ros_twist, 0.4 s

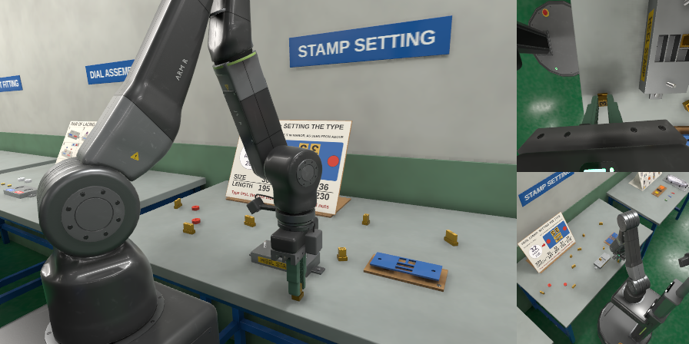R 325 -183 27, 0 0 -100, 100 7 0, 15. Base. Camera -179 -455 392, 80 55 -24, 55 -83 -5

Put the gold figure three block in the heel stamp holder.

twist: {linear: {x: 0.022, y: 0.013, z: 0.118}, angular: {x: 0.00, y: 0.00, z: -0.02}}
gripper: {position: 0.000}
cmd_vel: {linear: {x: 0.000, y: 0.000}, angular: {z: 0.000}}
